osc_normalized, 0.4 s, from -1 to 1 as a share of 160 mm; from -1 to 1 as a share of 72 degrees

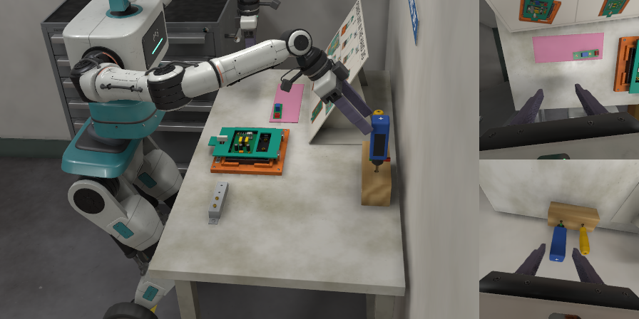R 730 -250 220, 64 1 -77, -1 100 0, 70. L 372 244 128, 0 0 -100, 10 -100 0, 82. Base. Camera 699 -1531 1000, -18 80 -57, 98 17 -7

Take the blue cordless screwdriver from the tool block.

[0.021, -0.001, -0.037, 0.000, 0.000, 0.000, -0.09, 0.000, 0.000, 0.000, 0.000, 0.000, 0.000, -0.28, 0.000, 0.000, 0.000]
